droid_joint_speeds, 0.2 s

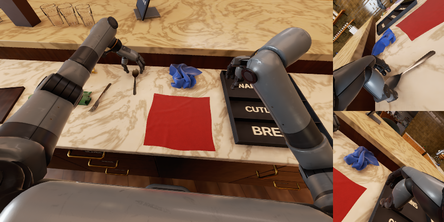R joints 23 43 -14 130 34 -100 42, 535 -220 141, -1 0 -100, 100 1 -1, 41, tips 17 18 124, 26 75 124, 6 75 124, -15 75 121. L joints 60 34 -27 46 84 -84 -71, 702 232 27, 2 0 -100, -16 99 0, 57, tips 17 -10 123, 27 -83 125, 6 -84 125, -16 -84 121. Torso joints 688. Base. Head 5 56. Camera 122 6 510, 56 5 -83, 8 -100 0

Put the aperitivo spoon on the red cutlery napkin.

[0.01, 0.00, -0.01, 0.00, 0.00, 0.00, 0.00, 0.58, 0.000, 0.000, 0.000, 0.000, 0.000, 0.000, 0.000, 0.000, 0.000, 0.000, 0.000, 0.000, 0.13, -0.10, -0.04, -0.33, 0.00, -0.02, -0.14, 0.40, 0.000, 0.000, 0.000, 0.000, 0.000, 0.000, 0.000, 0.000, 0.000, 0.000, 0.000, 0.000, 0.000, 0.000, 0.000, 0.00, 0.00, 0.00]
